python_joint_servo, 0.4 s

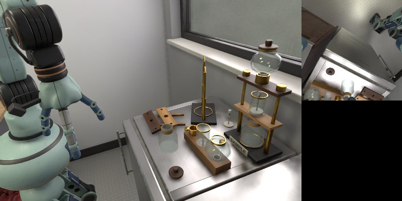R joints 64 7 107 5 64 -156, 191 -375 306, 0 0 -100, 0 100 0, 142, tips 0 -82 147, 71 41 147, -71 41 147. Torso joints 314. Base. Camera 263 -818 589, 26 84 -48, 93 -35 -11
arm.servo_j([1.121, 0.127, 1.863, 0.085, 1.118, -2.729])
arm.gripper.move(0.142)
arm.move_thumb(0.000, -0.082, 0.147)
arm.move_index(0.071, 0.041, 0.147)
arm.move_middle(-0.071, 0.041, 0.147)
torso.move(0.314)
base.move(0.000, 0.000, 0.000)

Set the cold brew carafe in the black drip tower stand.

arm.servo_j([1.117, 0.141, 1.847, 0.085, 1.122, -2.725])
base.move(0.009, -0.009, -0.004)
